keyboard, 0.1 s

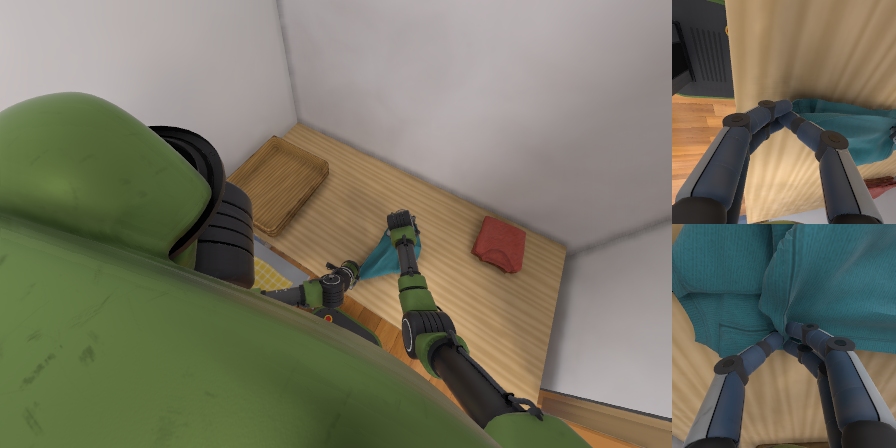R 243 892 411, -4 100 3, -55 0 -83, 0, tips 0 -10 147, 12 10 148, -12 6 148. L 67 873 213, 21 97 11, 47 -20 86, 0, tips 0 2 145, 12 0 146, -12 -5 147. Base. Camera 924, 0 89 45, 100 0 0

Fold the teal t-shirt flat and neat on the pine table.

R> r5 s3 x1 middle 0 2 0
